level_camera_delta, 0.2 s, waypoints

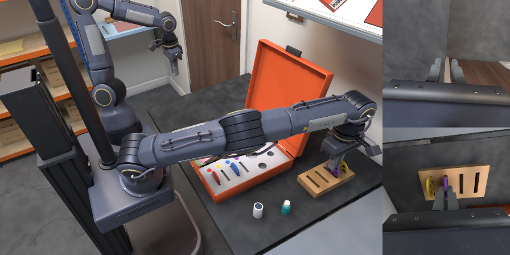R 376 661 541, 1 100 1, -90 1 -43, 5. L -135 583 1082, 0 100 0, -43 0 90, 22. Base. Camera 725, -7 65 76, 99 10 0

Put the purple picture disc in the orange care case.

R496465501500500500495 L500500500 B500500500
